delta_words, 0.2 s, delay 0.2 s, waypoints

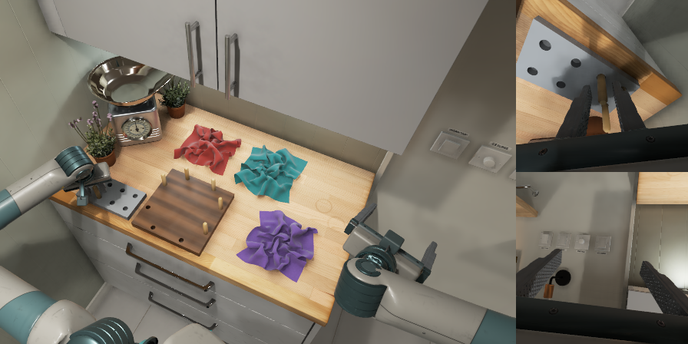R 341 691 394, 56 47 68, -77 0 64, 128. L -450 1034 693, -12 94 32, -93 0 -36, 35. Base. Camera 1092, 5 79 61, 100 -6 0

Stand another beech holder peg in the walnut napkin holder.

R right 1 tipaway 0 L up 1 tipaway 0 close 35 B500500500
